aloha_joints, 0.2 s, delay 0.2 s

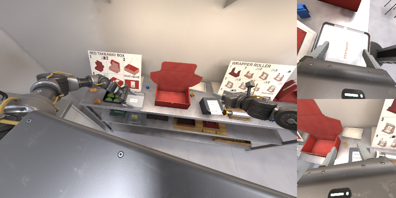R joints 49 61 -63 114 -27 -27 -98, 593 -282 227, 71 40 -58, 49 -87 0, 63. L joints 52 49 -88 77 -34 21 -147, 508 268 21, 12 -69 -71, -99 -17 0, 104. Torso joints 904. Base. Head 17 57. Camera 117 21 727, 52 16 -84, 30 -96 0
[0.913, 0.857, -1.535, 1.349, -0.592, 0.367, -2.559, 0.95, 0.848, 1.069, -1.107, 1.989, -0.475, -0.470, -1.717, 0.57, 0.904, 0.000, 0.000, 0.000, 0.300, 0.995]

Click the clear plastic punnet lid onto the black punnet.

[0.934, 0.886, -1.525, 1.405, -0.611, 0.349, -2.534, 0.89, 0.847, 1.070, -1.107, 1.990, -0.474, -0.470, -1.717, 0.57, 0.904, 0.000, 0.000, 0.000, 0.301, 0.994]
